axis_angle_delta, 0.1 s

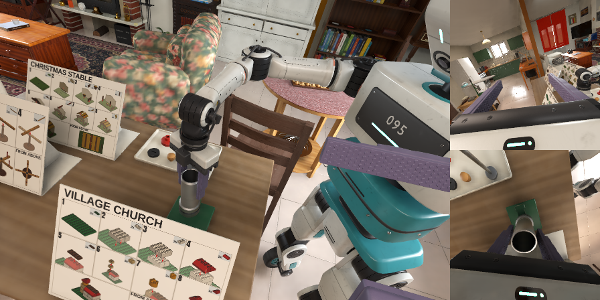R 545 -120 183, 1 0 -100, -59 81 0, 64. L 494 238 609, 88 -47 -7, -47 -86 -19, 128. Base. Camera 610 307 727, -24 -70 -67, -97 21 13

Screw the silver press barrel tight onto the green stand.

right rotation: 0.10 0.07 -0.99 0.1; gripper: 4.7
base: 0.0 0.0 0.0
